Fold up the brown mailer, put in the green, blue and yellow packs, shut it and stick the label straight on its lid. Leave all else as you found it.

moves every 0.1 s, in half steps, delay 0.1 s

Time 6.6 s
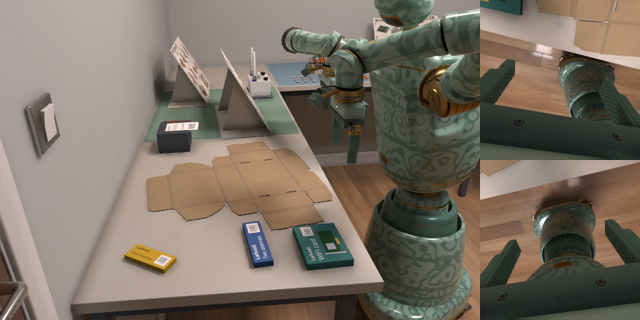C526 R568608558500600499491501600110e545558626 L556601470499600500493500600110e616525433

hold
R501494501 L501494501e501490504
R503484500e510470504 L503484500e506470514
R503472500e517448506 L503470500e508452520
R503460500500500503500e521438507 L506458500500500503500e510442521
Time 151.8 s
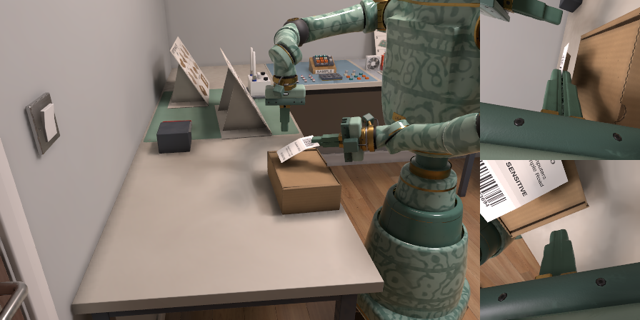C526 R525605519500600500400500500000e542547589 L542606500407516534517598502000e616567420

R485502479500478500500
R494498491
hold
hold
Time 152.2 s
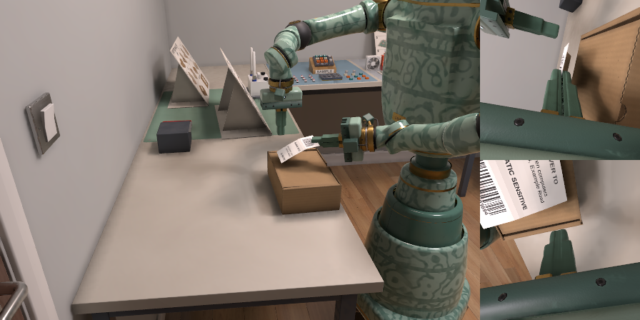C526 R523606516501600500400501490000e542548586 L542606500407516534517598502000e616567420

R500502466499500501500 L501520490
R500508432 L502540482
R505516425 L506544483500498500500
R506524438 L509536494500498497500
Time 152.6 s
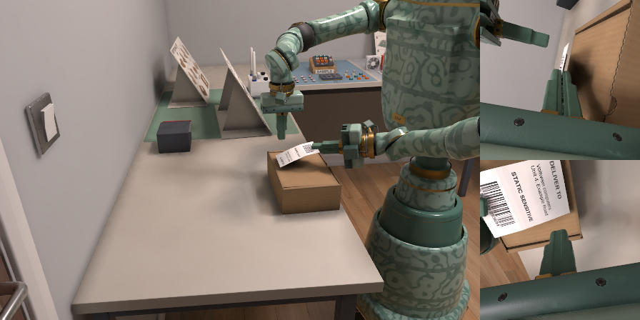C526 R523607505501600500400501490000e545549575 L542612497407516533517598502000e618569420

R506534449 L508530503501500493500
R506542455 L508528503501500490500e496502504
R504550470 L508524500500500489500
R503550486 L506516500500500492500
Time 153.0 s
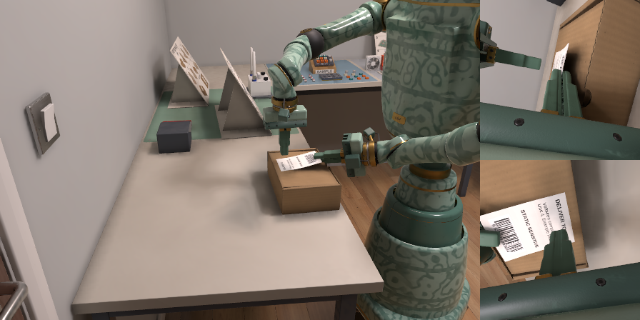C526 R524615497501600500400501490000e549552565 L544618497408520533522597503000e618571421

R501542496 L504508501
R501528499 L503502500500500497500
R503516500
R503516500500498500500 L501502501
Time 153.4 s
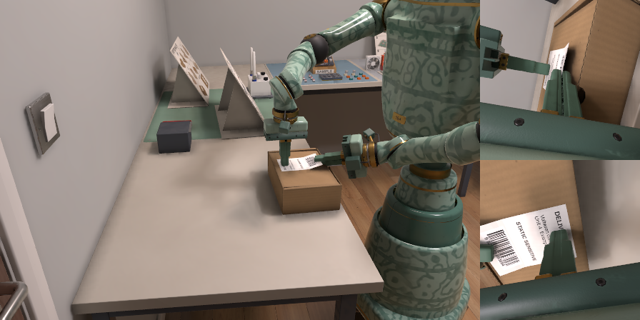C526 R524621496500600499400500490000e552556562 L544619497409523533525597503000e618570421

hold
hold
R503514500501500499500 L503500500500500500510
L503498500
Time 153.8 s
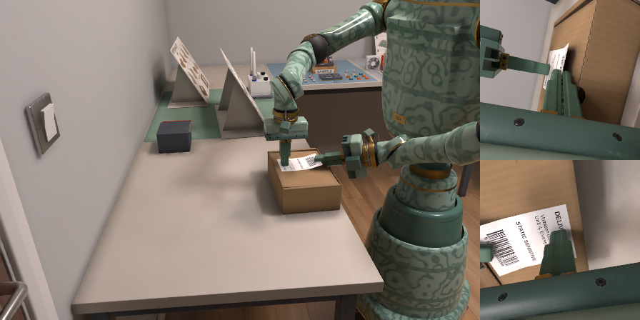C526 R524621496500600499401500490000e552556562 L544619497408523533525597503002e618570421

L503502500
L507500501
L524496502
R503510500 L542492503
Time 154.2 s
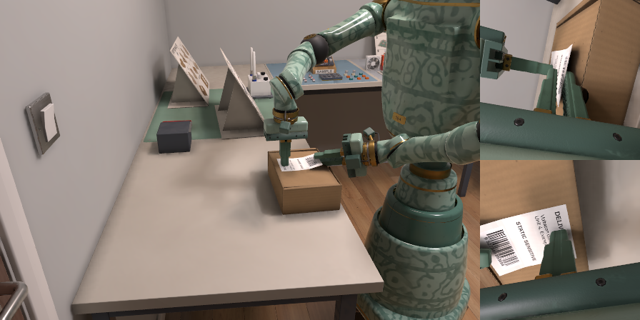C526 R524621496500600500401500490000e552556562 L546618498408523533525597502010e619571420

R503490500 L541482502500500508500
R504468499 L531476503498500516500
R503466500 L518480504498500513500
hold
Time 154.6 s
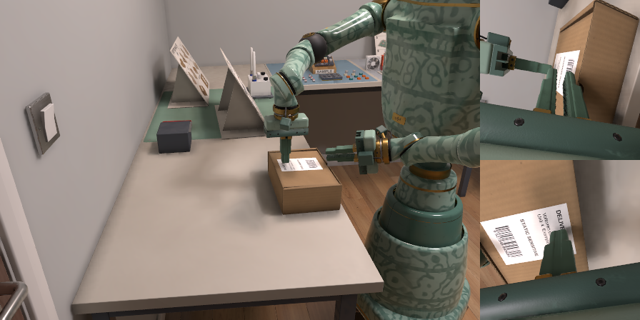C526 R524617495500600500401500490000e551555562 L553615498407517533519598502010e623572419

hold
hold
hold
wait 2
R503498500
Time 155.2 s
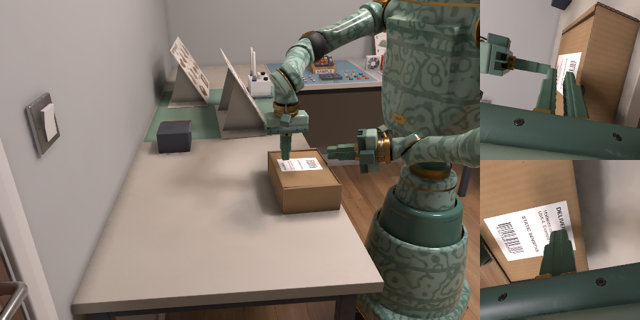C526 R524616496500600500401500490000e551554563 L553614498407516533518598502010e623572419

hold
hold
hold
R538496505500500500528 L501500501500500500520
R572496508
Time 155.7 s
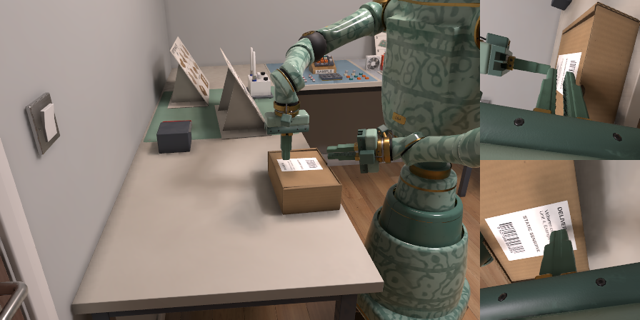C526 R525616496500600500401500490001e550554564 L553614498407516533518598502010e623572419

R573510509 L503498500
R554524506
R528526503
R510522501
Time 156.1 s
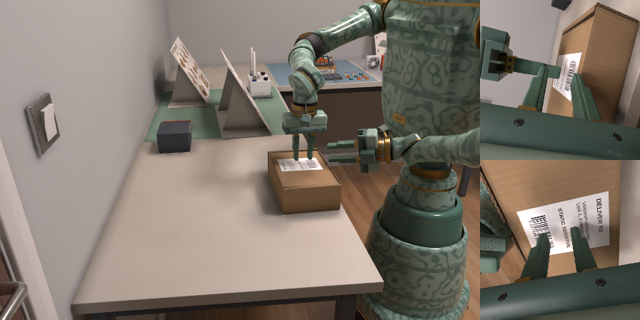C526 R538619497500600500401500490028e549557568 L553614498407516533518598502030e624572419

R501516501
R501514499
L500500500
hold
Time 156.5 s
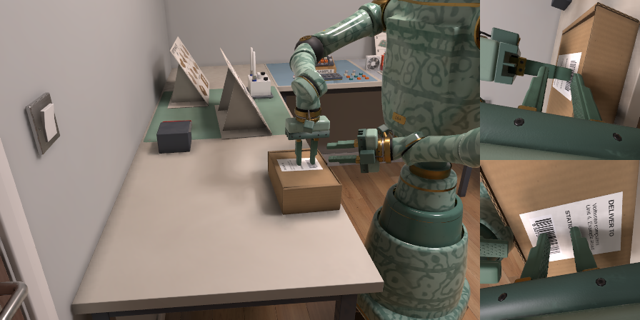C526 R539621497500600500401500490028e550558568 L553614498407516533518598502030e624572419

hold
hold
R501472501 L502482487500500500540e500482489
R500434508 L502464476
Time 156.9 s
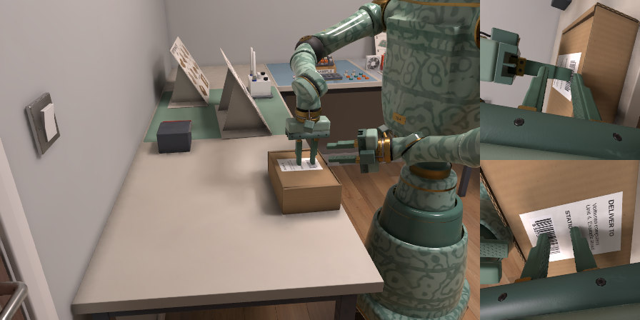C526 R539621497499600500401499490028e550558568 L553614498407516533518598502030e624572419

R497416525 L502454470
R500422545 L503454472
R498432561 L503454472
R495440572 L503456472
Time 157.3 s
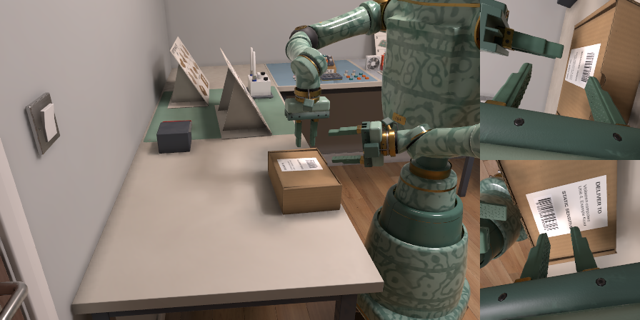C526 R538605504499600500401499489028e543548578 L554605492407516533518598502070e628563412

R495446578 L503456472
R497450574 L502458473e523462480
R497468548 L503472483e513474487
hold
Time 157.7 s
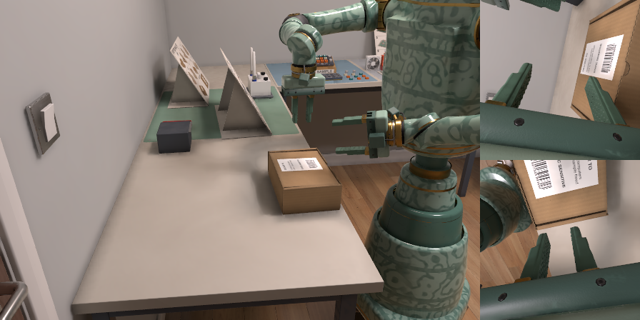C526 R538595517499600500401499489028e541542590 L554597487407516533518598501070e632557409

R500500503
hold
R501498501
hold
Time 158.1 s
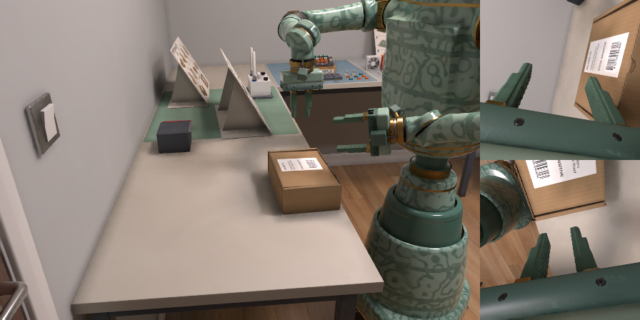C526 R537594520500600500401500489028e540541592 L554595486407516533518598502070e633556408

hold
hold
hold
hold
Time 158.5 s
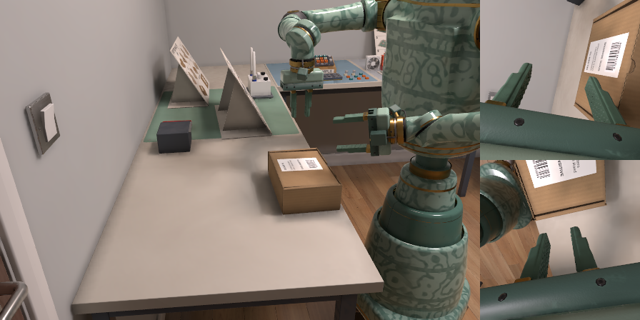C526 R537594520500600500401500489028e540541592 L554596486407516533518598502070e633556408

hold
hold
hold
hold
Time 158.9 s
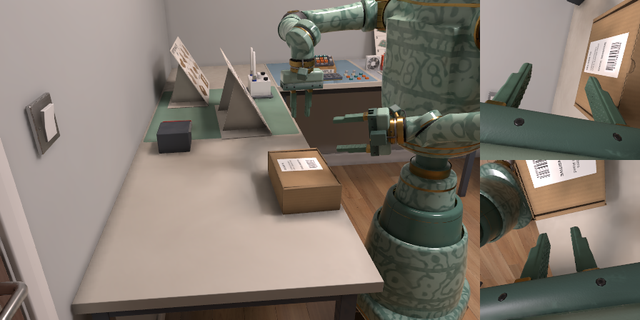C526 R537594520500600500401500489028e540541592 L554596486407516533518598502070e633556408

done
